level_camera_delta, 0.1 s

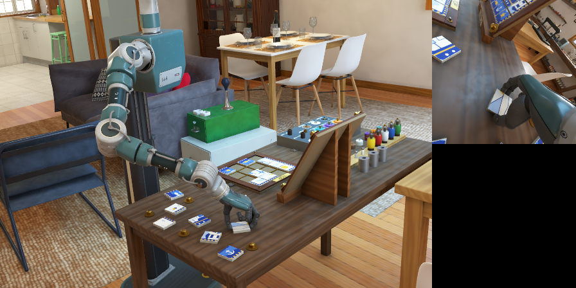R 23 810 1439, 0 100 0, 99 0 14, 53, tips 15 12 124, 24 81 126, 6 80 125, -10 41 66, -21 39 60. Base. Camera 1605, -2 34 94, 100 7 0

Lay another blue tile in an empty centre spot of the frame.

R499502500500500501483t501516498i499495499m500493498r500500497l500500498 B500500500
